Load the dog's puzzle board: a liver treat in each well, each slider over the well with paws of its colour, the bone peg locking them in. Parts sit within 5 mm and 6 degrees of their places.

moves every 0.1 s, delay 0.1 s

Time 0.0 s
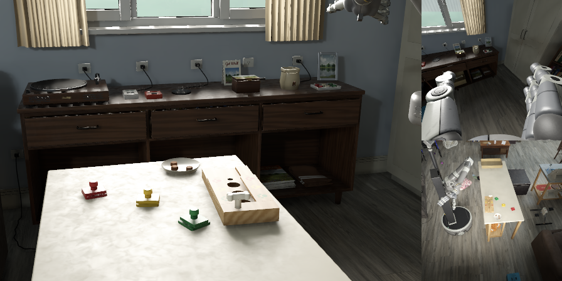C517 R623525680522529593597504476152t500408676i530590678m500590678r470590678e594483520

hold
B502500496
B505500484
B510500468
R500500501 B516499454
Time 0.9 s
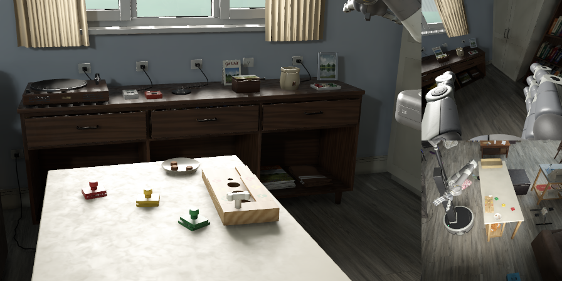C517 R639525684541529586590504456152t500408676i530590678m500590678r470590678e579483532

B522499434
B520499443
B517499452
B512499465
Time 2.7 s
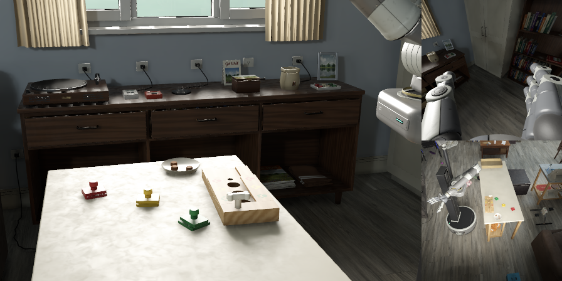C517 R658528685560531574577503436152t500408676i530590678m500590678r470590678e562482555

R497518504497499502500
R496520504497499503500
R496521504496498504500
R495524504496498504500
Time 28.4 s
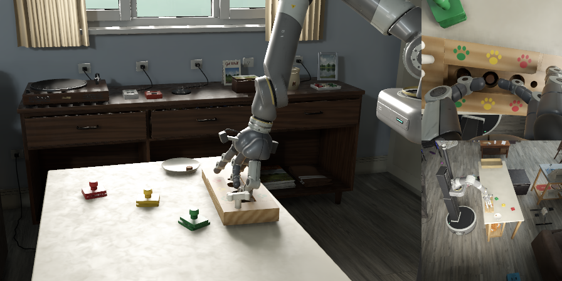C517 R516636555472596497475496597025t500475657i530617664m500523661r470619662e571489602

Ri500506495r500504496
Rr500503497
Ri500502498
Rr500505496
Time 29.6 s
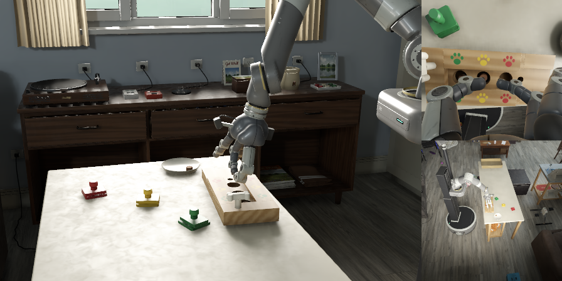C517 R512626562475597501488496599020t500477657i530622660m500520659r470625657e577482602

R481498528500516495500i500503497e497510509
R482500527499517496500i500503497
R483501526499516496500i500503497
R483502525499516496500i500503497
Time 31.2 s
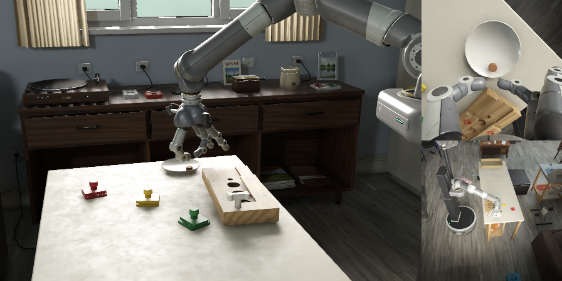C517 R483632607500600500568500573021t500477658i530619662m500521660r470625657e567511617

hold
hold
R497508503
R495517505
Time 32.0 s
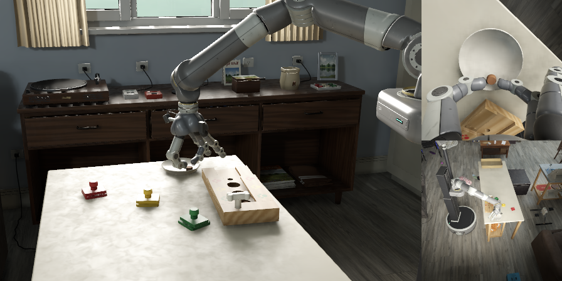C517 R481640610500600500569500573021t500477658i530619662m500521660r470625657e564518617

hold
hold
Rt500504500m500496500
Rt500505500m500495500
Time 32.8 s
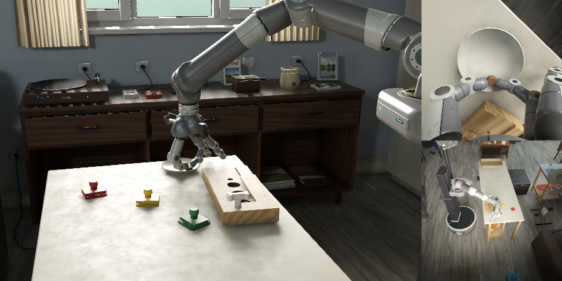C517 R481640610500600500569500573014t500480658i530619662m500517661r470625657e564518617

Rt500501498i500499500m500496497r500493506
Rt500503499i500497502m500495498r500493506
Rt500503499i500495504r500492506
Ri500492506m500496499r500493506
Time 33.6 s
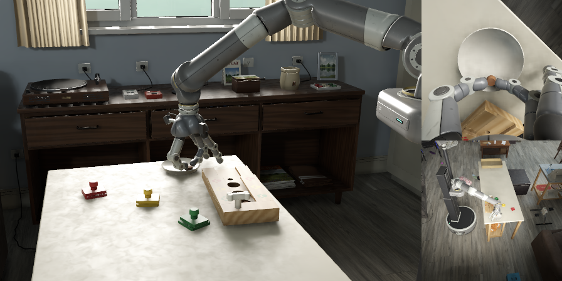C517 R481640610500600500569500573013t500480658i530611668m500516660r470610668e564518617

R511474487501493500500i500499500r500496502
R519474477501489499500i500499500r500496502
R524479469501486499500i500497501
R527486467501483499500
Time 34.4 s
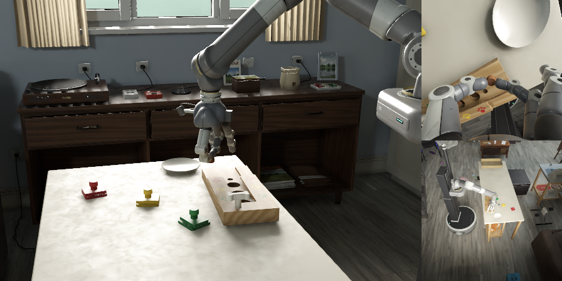C517 R499626588500600503536497593013t500480658i530605671m500516660r470605671e573499615

R528505466501484499500
R527508467501486499500e499496495
R521510473500490499500e497500496
R515510482499494499500e496501496
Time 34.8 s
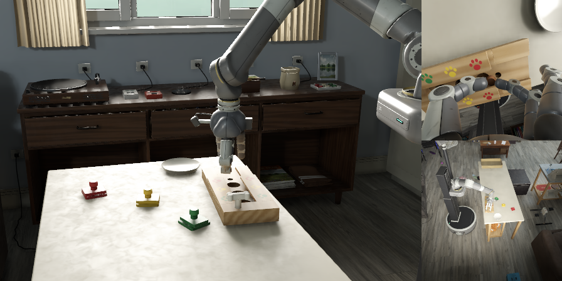C517 R511628573500600505513495599013t500480658i530605671m500516660r470605671e573495612

R508506491e497501498
R503502497500499500500e499501500
hold
hold
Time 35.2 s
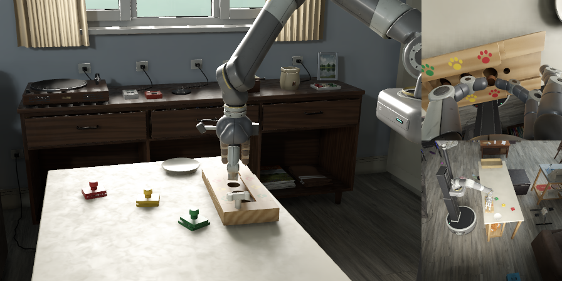C517 R514630570500600505509495600013t500480658i530605670m500516660r470605671e572495610

R499506500
R500512500t500502499i500502499m500497499r500502499
R500512500i500504498r500504498
R499508500i500505497r500505497
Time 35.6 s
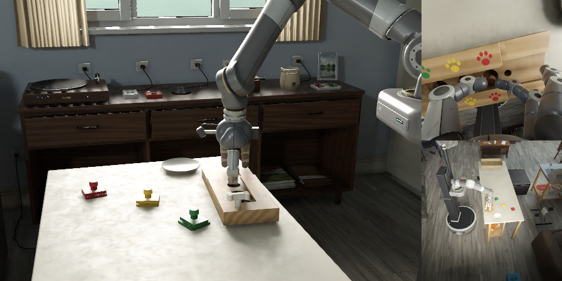C517 R514634570501600505509495600013t500480658i530606670m500516661r470606670e571497610

R500505500i500505497m500498499r500505497
Ri500505497r500504497
Ri500505497r500503498
Rt500501499r500503498
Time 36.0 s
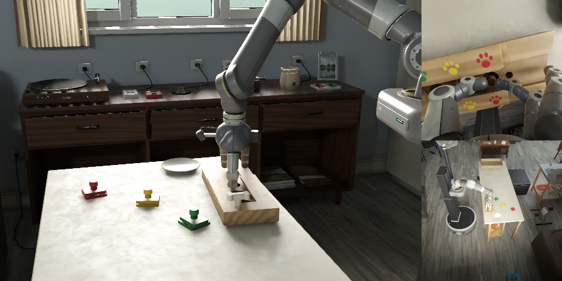C517 R513636570500600505509495599014t500480658i530613666m500517661r470613666e569498610

Rr500502499
Rt500501500i500499500m500499500r500499500
Rt500499500i500498501m500501500r500498501
Rt500498500m500502500
Rt500496500m500504500
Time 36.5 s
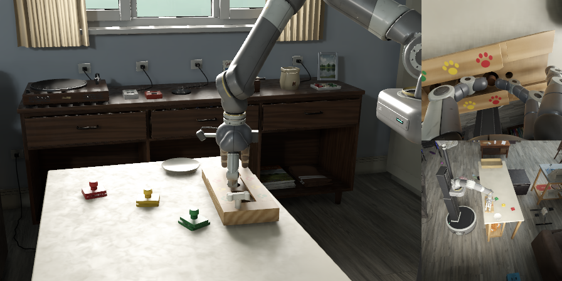C517 R513636570500600505509495599014t500479658i530613666m500517661r470614665e569498610

Rt500495500m500505500r500499501
Rt500497500
Rr500498501
Rr500498502
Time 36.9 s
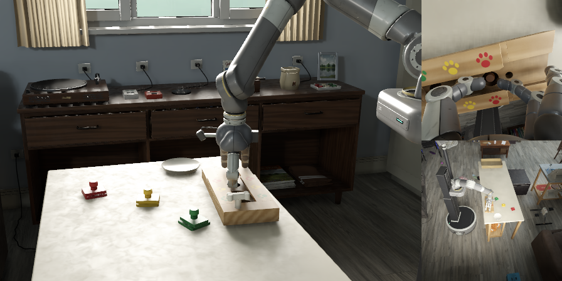C517 R513636570500600505509495599023t500475658i530613666m500521661r470614665e569498610

hold
Rr500498502
Rr500499501
Rr500499500
Rr500500499
hold
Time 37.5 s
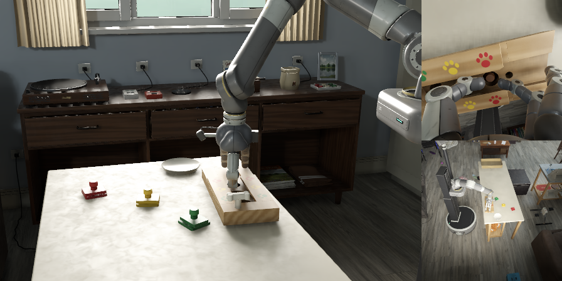C517 R513636570500600505509495599024t500475658i530613666m500522661r470614666e569498610

R500498500r500498501
R500489500
R500479500i500503498m500501500r500501499
R500472500i500507495r500507496
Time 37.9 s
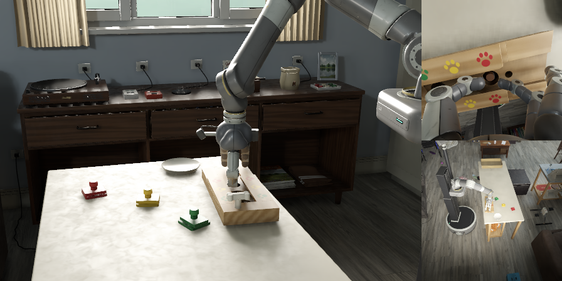C517 R513632570500600505509495599024t500475658i530613666m500522661r470613666e572495610

R500472500i500509493r500509493
R500483500i500508494m500500499r500508494
Ri500505496
Ri500503498r500503497
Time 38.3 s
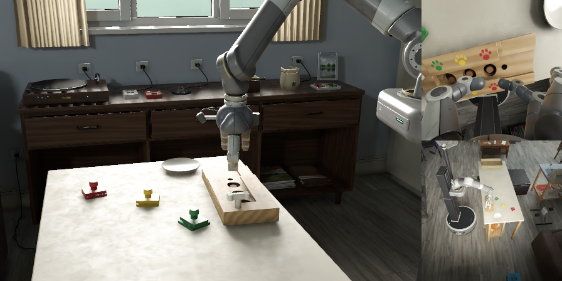C517 R514623570500600505509495599025t500475658i530623658m500523660r470620661e575490609

Rr500504496
Ri500502498r500504496
Rt500493508m500508507
Rt500475518m500529518
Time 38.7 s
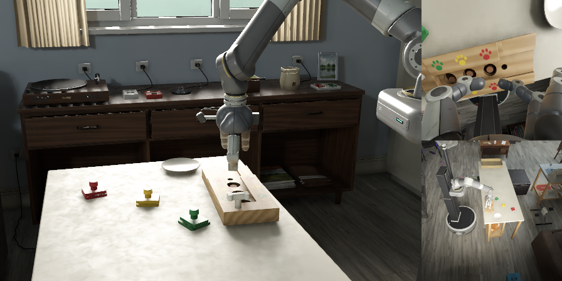C517 R513623570500600505509495599025t500474658i530624657m500523660r470620661e575490610

Rt500451520m500546519r500503497
Rt500445511m500552510
Rt500457501
Rt500475496m500523497r500503497
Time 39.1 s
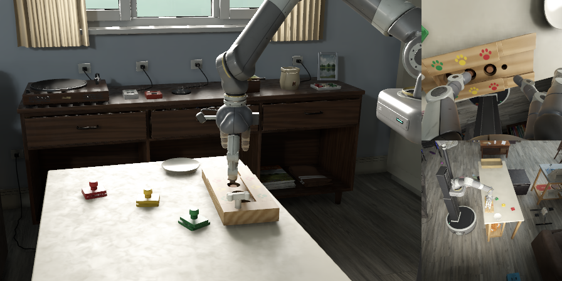C517 R513623570500600505509495599112t500433680i530625657m500568681r470620662e575490610

Rr500503497
Rr500503497
Rt500502500m500496500r500507494
Rt500511500m500488500
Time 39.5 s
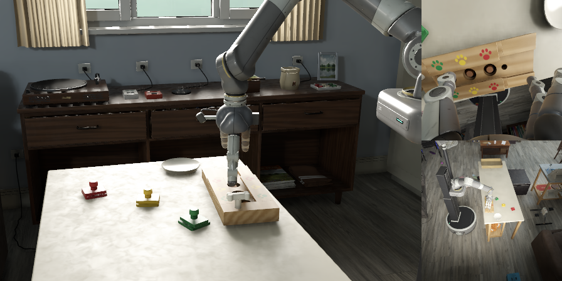C517 R513623570500600505509495599152t500409676i530625657m500590678r470617663e575490610

Rm500488500
Rt500510499m500489499
Rt500508499m500489500
Rt500507499m500488500
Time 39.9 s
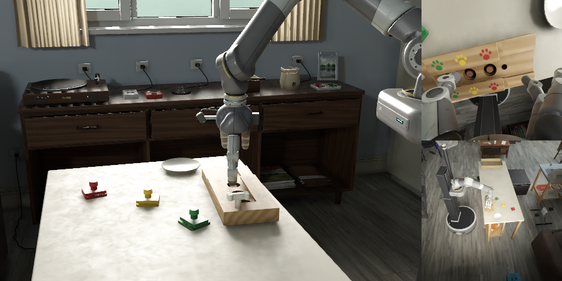C517 R513623570500600505509495599133t500420677i530625657m500576678r470625657e575490610

Rt500506500m500488500
Rt500507500m500488500
Rt500508500m500488500
Rt500509500m500488500
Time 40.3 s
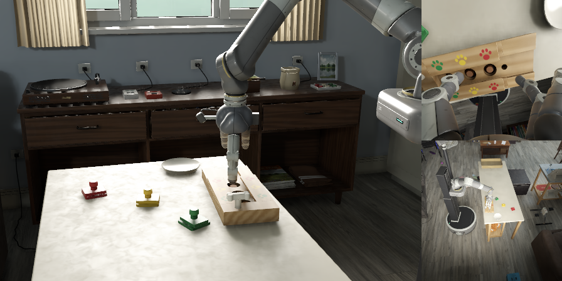C517 R513623570500600505509495599110t500428676i530625657m500561678r470625657e575490610

Rt500509500m500488500
Rt500509500m500488500
Rt500509500m500488500
Rt500510500m500488500
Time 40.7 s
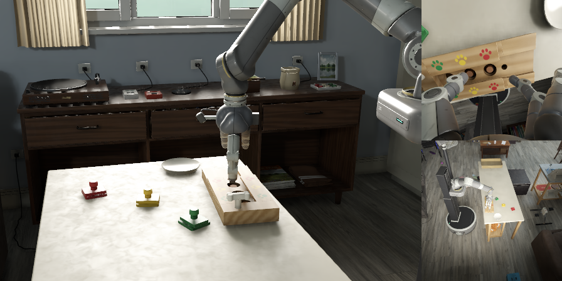C517 R513623570500600505509495599086t500437676i530625657m500547678r470625657e575490610

Rt500510500m500488500
Rt500510500m500488500
Rt500511500m500488500
Rt500512500m500495500
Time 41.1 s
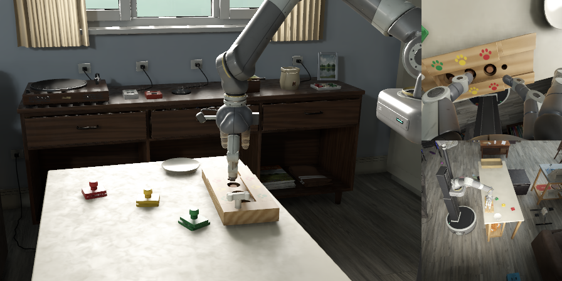C517 R513623570500600505509495599061t500448676i530625657m500532678r470625657e575490610

Rt500512500m500495500
Rt500512500m500497500
Rt500513500
Rt500513500
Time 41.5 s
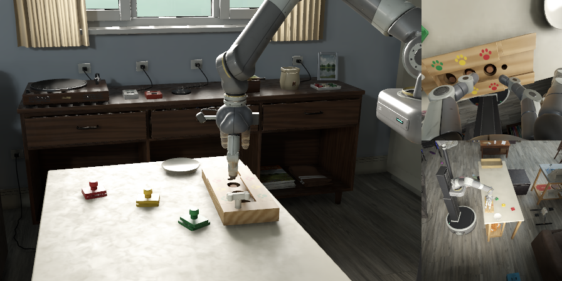C517 R513623570500600505509495599040t500461676i530625657m500525678r470625657e575490610

Rt500502499i500498502m500497499r500499501
Rt500504499i500499500m500499500r500499500
Rt500503499i500499501m500498499
Ri500498502r500499501
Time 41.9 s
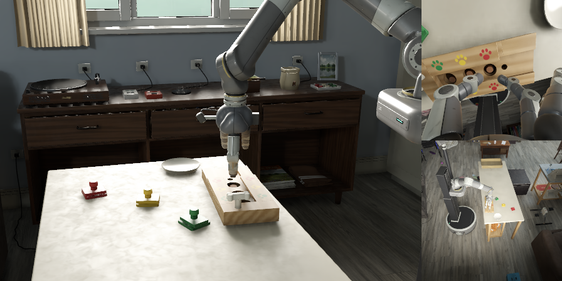C517 R513623570500600505509495599029t500470676i530623658m500523678r470622659e575490610

Rt500500501i500501499m500501500r500504497
Rt500500499i500498501m500499500r500503497
Rt500502500i500501499m500502501r500504497
Rt500502500i500502498m500499500r500502498
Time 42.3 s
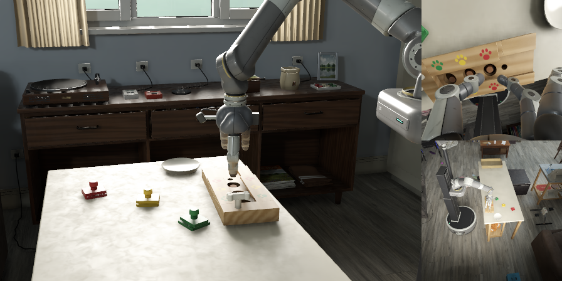C517 R513623570500600505509495599027t500472676i530621660m500522677r470622660e575490610

Rt500501500i500503497r500501499
Rt500501500i500505496m500501500r500502498
Ri500503497
hold
Ri500505496
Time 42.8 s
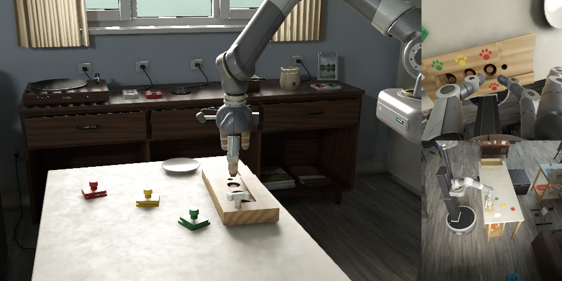C517 R513623570500600505509495599026t500474676i530620661m500523678r470624657e575490610

Ri500503497
hold
Ri500505496
Ri500505496
hold
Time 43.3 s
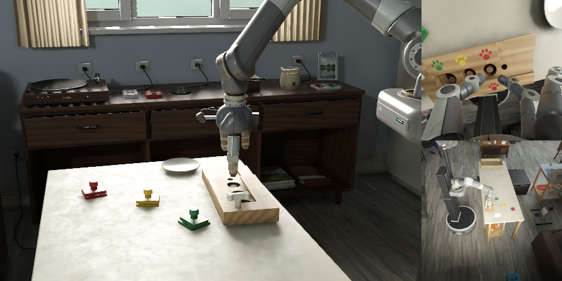C517 R513623570500600505509495599026t500474676i530621660m500523678r470625657e575490610

Ri500503497
hold
hold
hold
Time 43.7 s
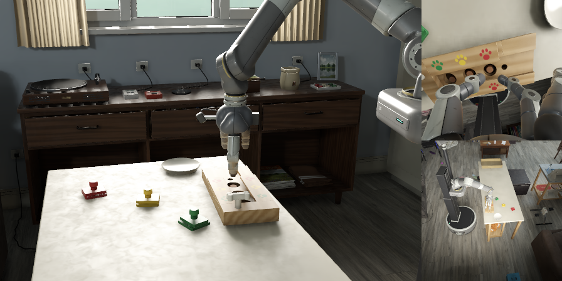C517 R513623570500600505509495599026t500474676i530624657m500523678r470625657e575490610

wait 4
R500500499
R502501493502497501500
R504502486503494502500
R505502480505492503500
R505501479506490503500e491494481
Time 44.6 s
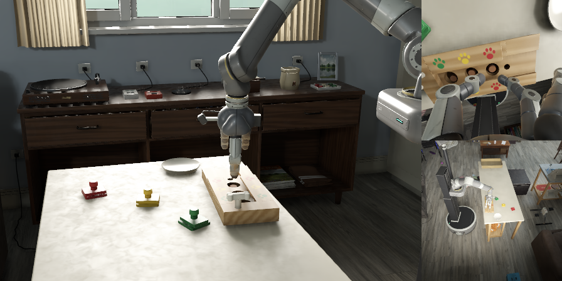C517 R514624565498600508503492600026t500474676i530624657m500523678r470625657e573488605

R505501478507488504500e491495480
R506502479507486505500
R506502479507486505500
R506503479506487505500
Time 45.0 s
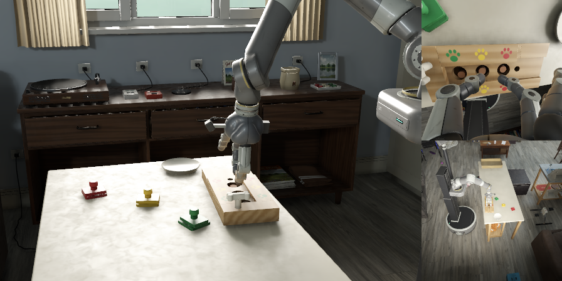C517 R517625556489598517484481597026t500474676i530624657m500523678r470625657e569486595

R506505480506488505500
R506508483505490505500
R504510488503493503500
R502511493501495502500
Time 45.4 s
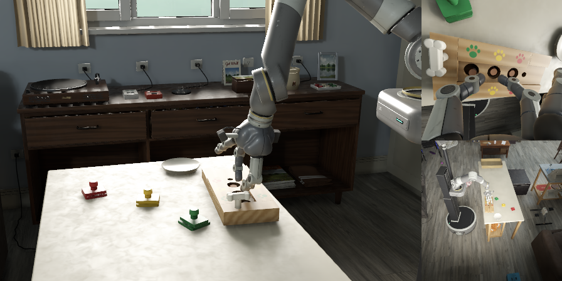C517 R519627549480595522471473592026t500474676i530624657m500523678r470625657e566485588

R500509497
R500505500
R501503500
R501503500
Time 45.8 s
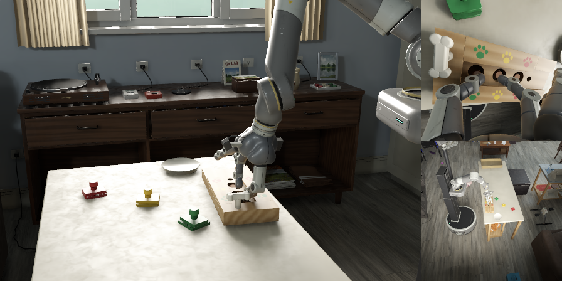C517 R519631547477595522467471590026t500474676i530624657m500523678r470625657e563488586

R500502500501500500500
hold
R499500499500500500500
R498500499t500500501
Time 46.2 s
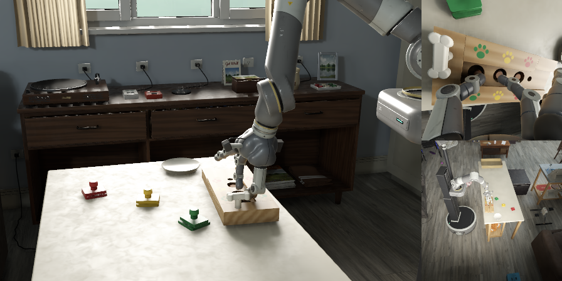C517 R519631547477595523467470590025t500475675i530624657m500523678r470625657e563488586

R497500498
R497500498t500499501
hold
R500501500
